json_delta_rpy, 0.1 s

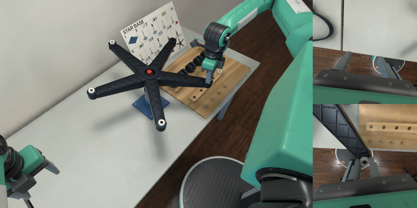R 357 -238 230, -10 4 -99, 2 -100 -4, 23. L 574 420 339, 0 -1 -100, -21 -98 1, 72. Base. Camera 243 350 843, 32 -47 -82, -85 -52 -3

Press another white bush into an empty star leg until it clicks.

{"right": {"position": {"x": 0.5, "y": 0.0, "z": 0.2}, "grip": 0.00}, "left": {"position": {"x": 0.4, "y": 0.1, "z": -0.3}}}
